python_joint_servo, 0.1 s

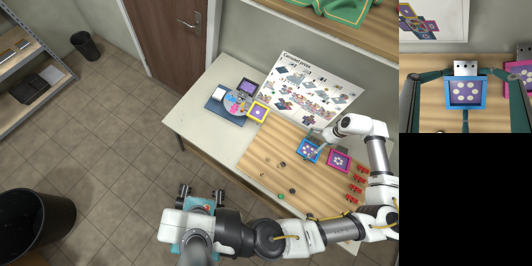R joints 90 79 -87 75 -91 86 -38, 517 -576 19, 0 -1 -100, -84 -55 0, 113, tips 0 -46 200, 41 23 199, -83 48 199. Torso joints 261. Base. Camera 133 -3 959, 36 6 -93, 16 -99 -1
arm.servo_j([1.570, 1.385, -1.513, 1.306, -1.588, 1.501, -0.657])
arm.gripper.move(0.113)
arm.move_thumb(0.000, -0.046, 0.200)
arm.move_index(0.041, 0.023, 0.199)
arm.move_middle(-0.083, 0.048, 0.199)
torso.move(0.261)
base.move(0.000, 0.000, 0.000)

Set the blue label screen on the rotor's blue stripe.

arm.servo_j([1.568, 1.383, -1.512, 1.301, -1.587, 1.504, -0.661])
arm.gripper.move(0.114)
arm.move_thumb(0.000, -0.047, 0.200)
arm.move_index(0.041, 0.024, 0.199)
